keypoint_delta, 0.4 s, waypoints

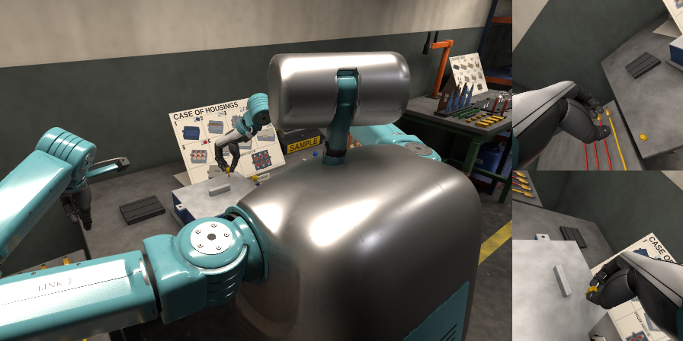R -88 452 877, 0 100 0, -90 0 44, 7, tips 15 35 124, 21 59 125, 4 55 125. L -374 411 553, 1 100 0, 72 -1 -69, 26, tips 15 -26 124, 21 -67 125, 4 -67 125. Base. Camera 1463, 0 47 88, 100 0 0

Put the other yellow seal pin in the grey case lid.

R429494432492500503505500496t500508498i500495498m501497499 L500500500500500500500500500t500500500i500500500m500500500 B500500500
